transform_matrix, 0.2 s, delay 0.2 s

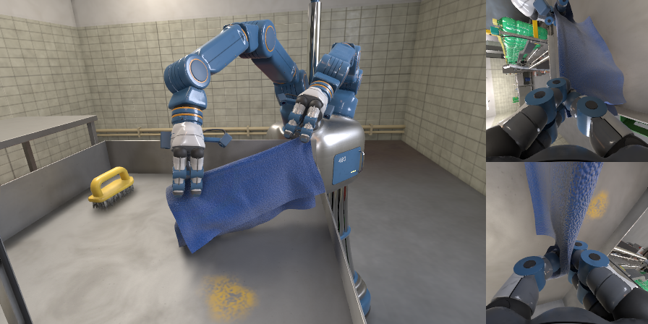R 343 -783 1063, 34 -28 -90, 86 -28 42, 0, tips 0 -13 116, 16 7 119, -17 7 119. L 403 -544 1129, 25 -80 -54, -41 42 -81, 0, tips 0 3 115, 17 -5 118, -20 -10 120. Camera 812 -989 1275, -77 56 -32, 60 80 -4
right matrix: 0.370 0.863 0.344 0.343 0.918 -0.282 -0.280 -0.783 -0.144 0.419 -0.896 1.063; gripper: 0.000; thumb: 0.000 -0.013 0.116; index: 0.016 0.007 0.119; middle: -0.017 0.007 0.119
left matrix: -0.878 -0.410 0.248 0.403 -0.424 0.422 -0.802 -0.544 0.224 -0.809 -0.544 1.129; gripper: 0.000; thumb: 0.000 0.003 0.115; index: 0.017 -0.005 0.118; middle: -0.020 -0.010 0.120

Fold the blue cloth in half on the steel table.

right matrix: 0.371 0.863 0.344 0.343 0.917 -0.282 -0.280 -0.784 -0.145 0.420 -0.896 1.063; thumb: 0.000 -0.003 0.110; index: 0.015 0.000 0.115; middle: -0.016 0.001 0.116
left matrix: -0.877 -0.409 0.251 0.404 -0.426 0.421 -0.801 -0.543 0.222 -0.809 -0.544 1.130; thumb: 0.000 -0.005 0.110; index: 0.015 0.002 0.114; middle: -0.015 0.003 0.115
